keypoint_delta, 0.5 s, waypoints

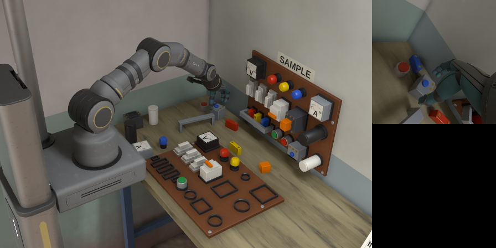R 129 1018 1660, 0 100 0, 64 0 76, 64, tips 13 0 105, 17 76 105, 3 78 105. Base. Camera 1081, 0 56 83, 100 0 0

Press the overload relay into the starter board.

R498526500511500513489500487t500507500i500490500m500491500 B500500500
